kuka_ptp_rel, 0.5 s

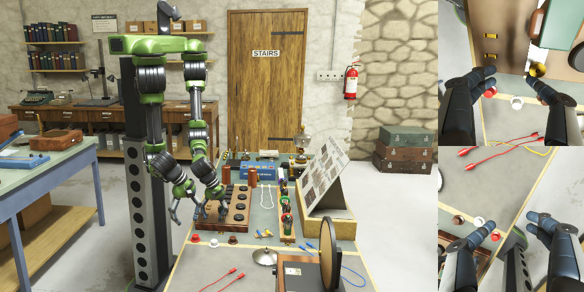R joints 53 -6 120 42 -107 91, 351 -465 175, 11 -14 -98, -69 -73 2, 51, tips 0 -35 146, 12 33 146, -12 33 146. L joints -63 22 68 -33 -83 -101, 362 -233 71, -10 -2 -99, 97 23 -10, 50, tips 0 34 145, 12 -32 147, -12 -33 147. Torso joints 729. Base. Camera 883 -1482 801, -35 89 -29, 93 36 -1

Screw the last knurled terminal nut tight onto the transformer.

R: PTP_REL {A1 -0.10, A2 0.27, A3 -0.45, A4 -0.06, A5 0.10, A6 0.01}
R: GRIP(51.5)
L: PTP_REL {A1 2.58, A2 -4.11, A3 5.91, A4 0.47, A5 -0.18, A6 -3.21}
L: GRIP(48.1)
L: SET_thumb({thumb_x 0.0, thumb_y 2.3, thumb_z 1.0})
